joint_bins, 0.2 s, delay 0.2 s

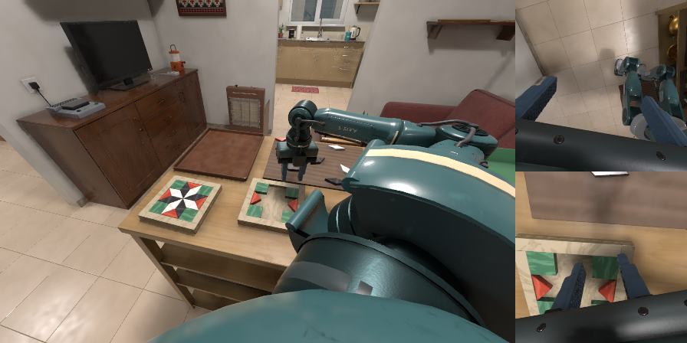R joints 113 107 -114 118 -96 91 59, 286 -481 68, 1 1 -100, -72 -69 -1, 43. L joints 24 121 11 108 132 -112 22, 261 402 379, 0 0 -100, 0 -100 0, 110. Torso joints 371. Base. Head -50 40. Camera 84 -65 469, 49 -59 -64, -77 -64 0

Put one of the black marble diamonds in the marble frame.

124 111 127 94 135 121 81 99 128 128 128 128 128 128 128 255 128 128 128 128 128 128
